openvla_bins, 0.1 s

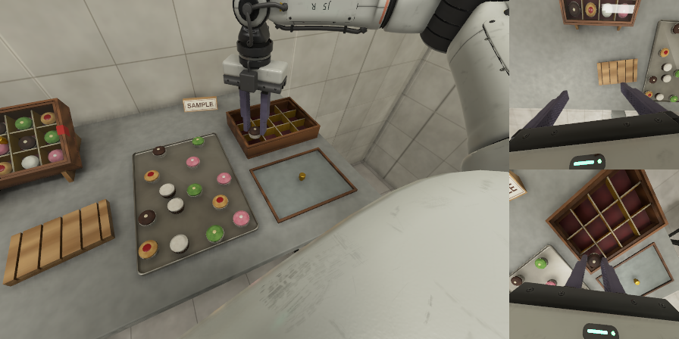R 1 -112 540, 0 65 76, 93 27 -24, 34. L -469 54 228, 0 65 76, 83 -42 36, 128. Head -33 49. Camera 409, 0 -65 -76

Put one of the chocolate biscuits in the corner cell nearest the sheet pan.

128 130 131 127 129 129 65 128 128 128 128 128 128 255 128 128
